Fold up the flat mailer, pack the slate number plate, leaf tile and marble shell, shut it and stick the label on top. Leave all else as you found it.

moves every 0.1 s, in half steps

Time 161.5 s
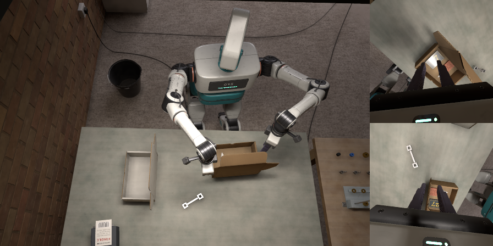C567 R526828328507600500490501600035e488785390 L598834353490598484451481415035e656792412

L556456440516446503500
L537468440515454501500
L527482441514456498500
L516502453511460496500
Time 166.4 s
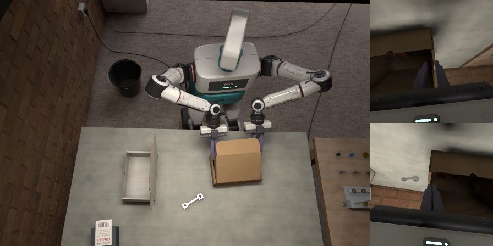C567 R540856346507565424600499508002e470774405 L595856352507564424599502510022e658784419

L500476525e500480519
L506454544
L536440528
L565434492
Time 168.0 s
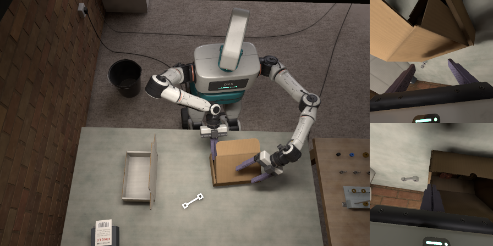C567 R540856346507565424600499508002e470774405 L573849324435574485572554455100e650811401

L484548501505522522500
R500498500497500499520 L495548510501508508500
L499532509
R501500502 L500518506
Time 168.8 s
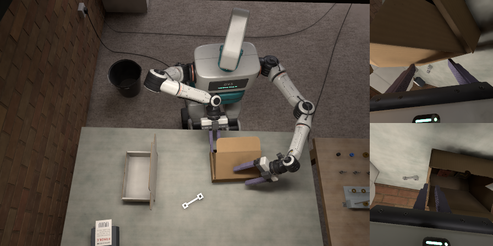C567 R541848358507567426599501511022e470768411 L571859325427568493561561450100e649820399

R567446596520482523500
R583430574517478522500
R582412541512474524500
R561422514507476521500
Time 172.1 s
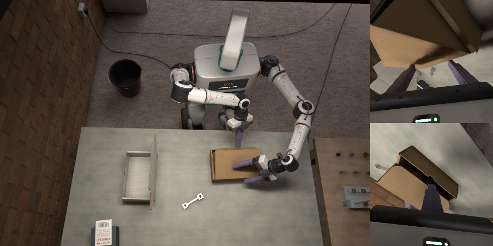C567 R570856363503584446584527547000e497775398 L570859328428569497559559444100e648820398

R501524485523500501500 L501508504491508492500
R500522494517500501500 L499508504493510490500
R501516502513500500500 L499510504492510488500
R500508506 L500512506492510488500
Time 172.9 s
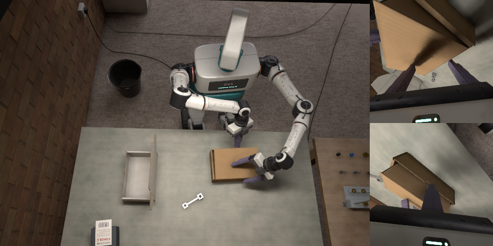C567 R570861364502592460584520551000e496780394 L570861329438578497558544432101e645816398

R497474537 L499528504494508481500
R498462540 L501522502494506483500
R498456534 L503520501496504487500
R498470520 L503520501499502492500
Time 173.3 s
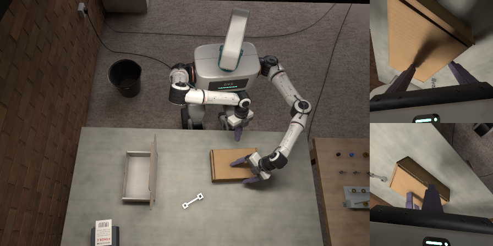C567 R570853373503591459584520550000e495775397 L569866330448585497559534427100e642815397

L502520499
hold
hold
hold
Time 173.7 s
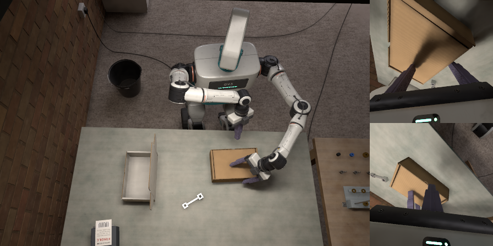C567 R570852373503591459584520550000e495775398 L570867330448586498559534427101e642815396

hold
L502512499497500497500
R495496497500500500534 L502506499
R469480487497498503500 L507480496499498496500
R436460477491494505500 L522454491501494497500
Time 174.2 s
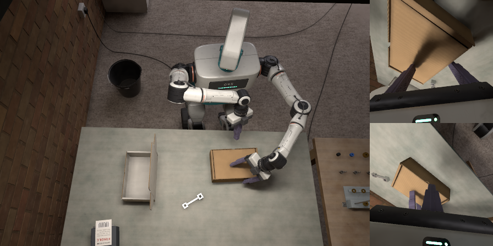C567 R567850372502591458584522551000e492774398 L570866330449586498560534427100e642814397

R412442467489490506500e408486528 L557450488506482500500e519470513
R399432461487490506500 L595470488513470500500
R394430458486490509500 L615484490515464501500
R394428457486488509500 L617490492515462501500
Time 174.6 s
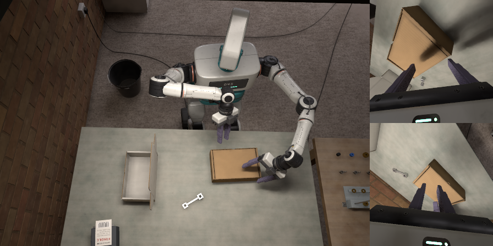C567 R546836364502587450578530554034e470773405 L588859328450586495572539443100e650810401

R394428457487488511500 L617490492515462501500
R395428456487490511500 L613492491515462501500
R398428457487490511500e426522545 L594494493513468502500
R396426458487488511500e432524545 L572494496511476501500
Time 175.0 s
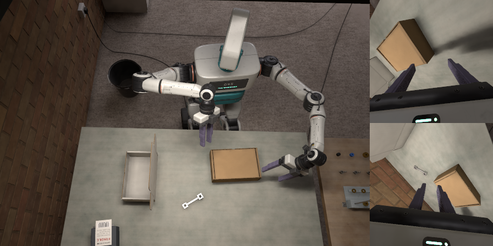C567 R523821355501581442571540558034e451779414 L612857326450586490584545469100e658810406

R394426457485488513500e441528538 L539496498506488500500
R394430457485488513500e448530534
R392432457483490514500e454532532 L500504500
R390434458484490516500e459532530
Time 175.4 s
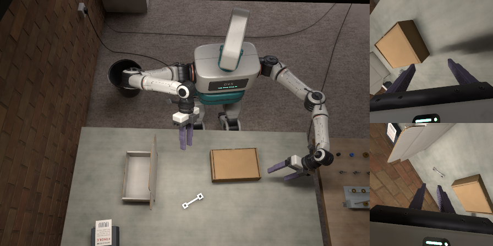C567 R500805345500574433561553559034e439786422 L617856326450586490585546475100e659810406

R388440458485488518500e464534526
R383450458483488520500e464538526
R378462460483488520500e465540528
R376476460483488520500
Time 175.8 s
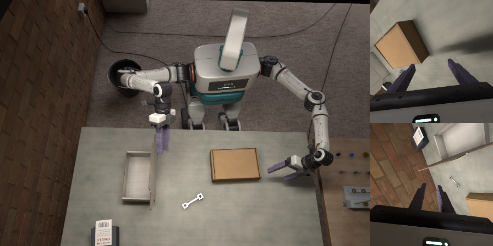C567 R474794336498566425548567557034e431794428 L617857326450586490585546475100e659810406

R375498463484488522500
R376518462486488521500
R380538465487490519500
R385554470488490516500
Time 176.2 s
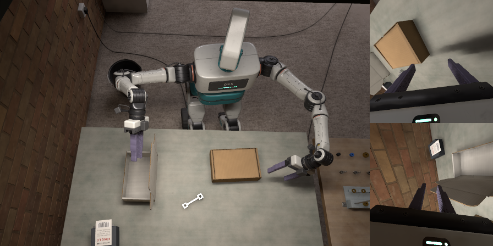C567 R450795329496558419534577553034e423808434 L617857326450586490585546475100e659810406

R393568474488492516500
R398576476490492516500
R405584478492492513500
R408590481493494511500
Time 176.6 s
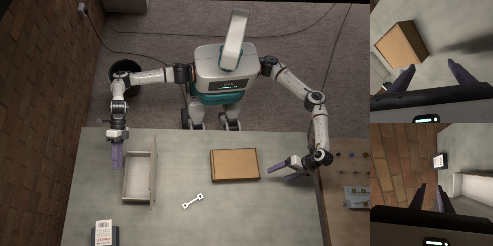C567 R424813323496550414520585549034e419822442 L617857326450586490585546475100e659810406

R410592483493494511500
R413594484493494511500
R413596486493496511500e499532523
R414598488494496513500e500524515
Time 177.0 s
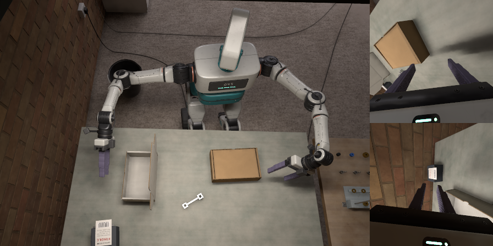C567 R405834319495546411511589545034e418831448 L617857326450586490585546475100e659810406

R416598487495494512500e501512504
R419594488495494510500
R428584492495496510500
R442564496497498509500
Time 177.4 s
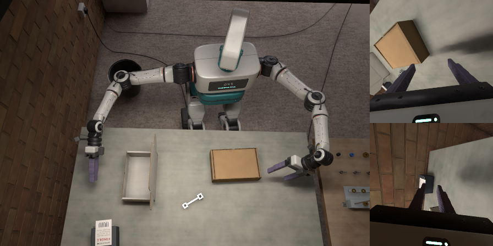C567 R389853317496542409503591542034e418831448 L617857326450586490585546475100e659810406

R468534498497500505500
hold
hold
hold
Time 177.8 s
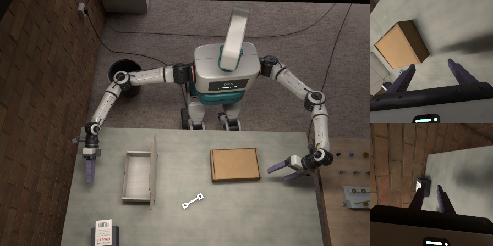C567 R383859316495540409500591540034e418830446 L617857326450586490585546475100e659810406

B501500501
B509500510
B523500524
R504502494 L503504497 B535501535
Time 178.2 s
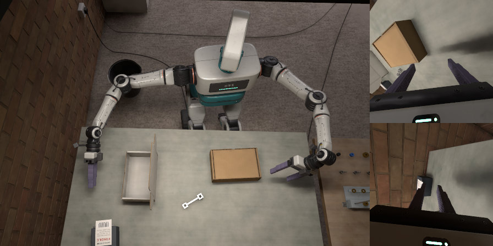C567 R389859307498540408499592540034e420830437 L622856324451586488586546478100e662810406

R504502492 B536501535
B525501525
hold
R494498508 L497494503
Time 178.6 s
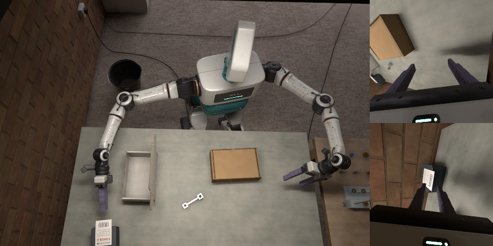C567 R405859282505541409496591541034e425830416 L636857318452586485587546485100e668810403

L496496501
hold
hold
hold
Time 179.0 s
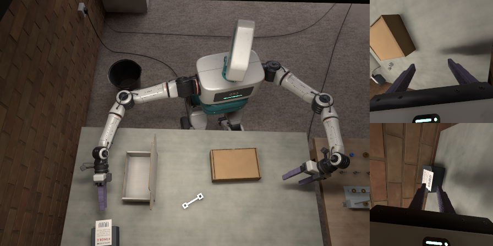C567 R403859285504541409496591540034e424830417 L634856319452586485587546484100e668810403

hold
R501512477
R500524454
R499524446501502502500e519466435
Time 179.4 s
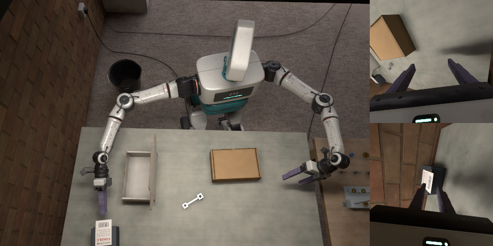C567 R403862278504541409496591541034e426826411 L634857319452586485587546484100e668810403

R501518449e522484436
R503510451e525496440
R502506455e525504446
R502504474
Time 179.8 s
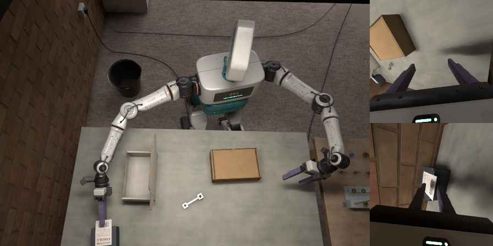C567 R404864268504541409496591541034e431824398 L634856319452586485587546484100e668810403

hold
hold
R500500500500500500466
hold
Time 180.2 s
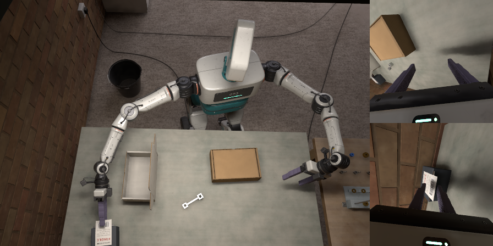C567 R404864268504541409496591541034e432825397 L634857319452586485587546484100e668810403

R500500500
hold
hold
hold
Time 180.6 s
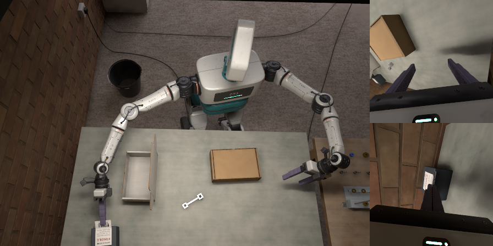C567 R404863268504540408496592540000e432824397 L635856319452586485587546484100e668810403

hold
hold
R499508504
R499502509
R499492517
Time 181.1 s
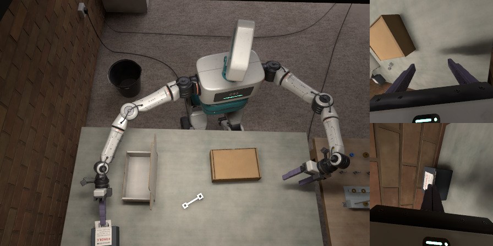C567 R404863268504540408496592539000e432824398 L634857319452586485587546484100e668810403

R497468537
R494444552
R496446547
R498454539
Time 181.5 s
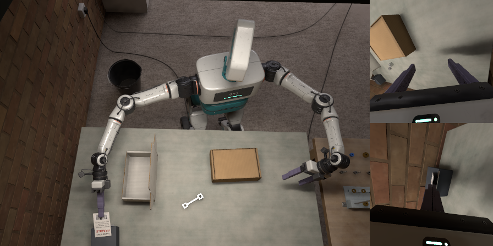C567 R403854277504541409496591540000e427824409 L634856319452586485587546484100e668810403

R496458535
R497464530
R497480518
hold
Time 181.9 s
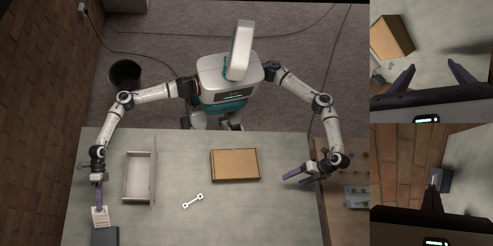C567 R403847283504541409496591541000e425827415 L634856319452586485587546484100e668810403

R500500500
hold
B499500499
B493500490
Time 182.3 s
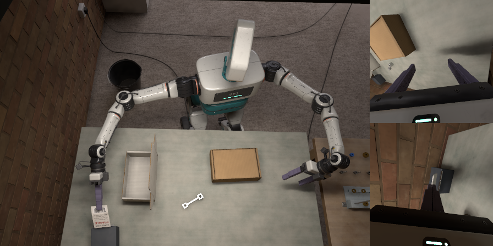C567 R402847283504541409496591541000e425827415 L634857319452586485587546484100e668810403

B483500473
R496500506 L496498501 B473501455
L494496502 B466502444
R497498505 B464502440
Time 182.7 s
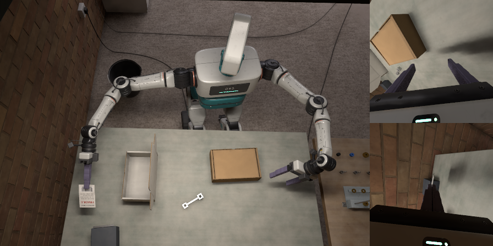C567 R380847313493541409501591541000e419827442 L615857321450586491585546474100e658810400

L500500500 B466502444
B473501455
R503500495 B483501472
L503502497
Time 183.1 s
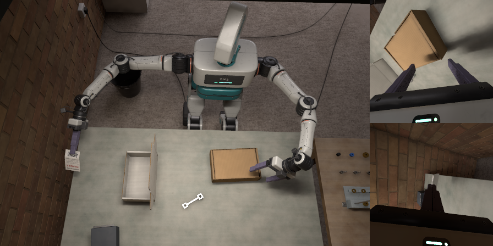C567 R361846350481541411506591540000e416828473 L594856326450586497581546463100e647810399

R504502492 L506502498
hold
hold
hold
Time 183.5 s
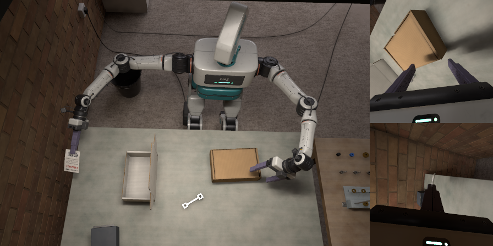C567 R361847350480541411506591540000e416827472 L594856326449586498580546462100e648810399

R500500500
hold
hold
R530476497
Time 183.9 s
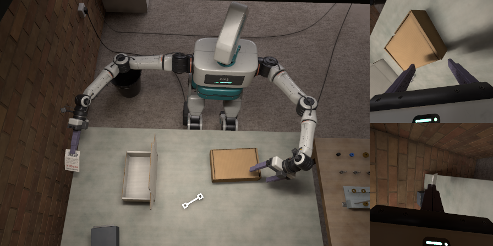C567 R361847350480541411506591540000e416827472 L594856326449586498580546462100e648810399

R563450492499500498500
R584428492497500499500
R592422491497500499500
R596416492497498499500
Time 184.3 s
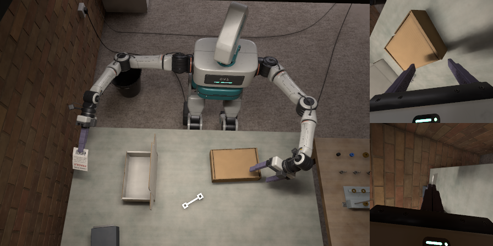C567 R378833349481540410507592539000e416829476 L594856326449586498580546462100e648810399

R598414492497498499500
R598416492497498497500
R598416492
R599416493497500499500
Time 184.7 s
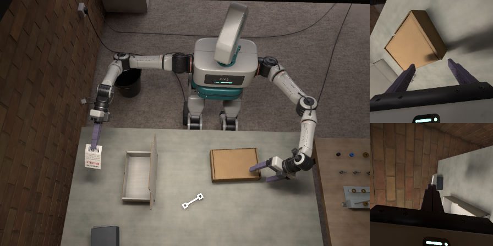C567 R396817347482538410508592538000e416826473 L594856326449586498580546462100e648810399

R599416495497500499500
R599418495497498499500
R601420495e507450464
R606426495e512440465
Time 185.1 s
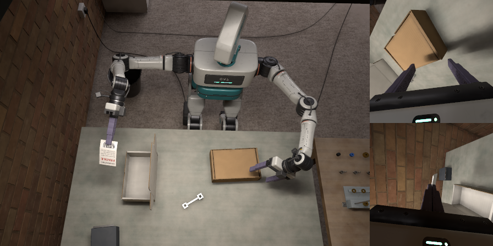C567 R421796346482537409508593536000e417817465 L594856326449586498580546462100e648810399

R609428499498498501500
R611436498
R613442497
R619452497
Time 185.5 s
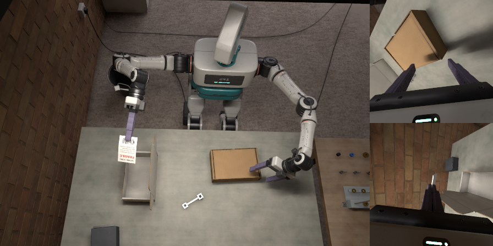C567 R445782346483536408508593536000e422803456 L594856326449586498580546462100e648810399

R623462498502500499500e541426457
R626478499e548426459
R628492499504498501500e554432458
R627508497509496501500e559440454
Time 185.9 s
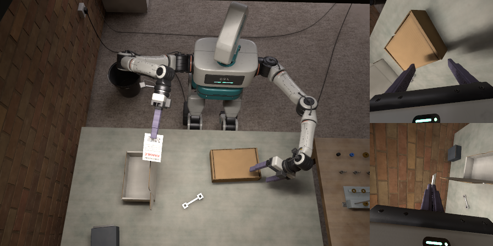C567 R473777346483538409508592537000e432787447 L594856326449586498580546462100e648810399

R627520497509498501500e564446452
R625534497511498501500e567454453
R623546496513496500500e569460453
R618554496513496500500e571468452
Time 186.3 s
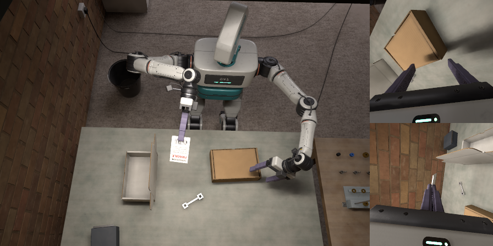C567 R497782345484544412506590544000e447776436 L594857326449586498580546462100e648810399

R616560494513494500500e573476451
R614566495515494500500e575486453
R609572494516494499500e577492452
R608576495518492498500
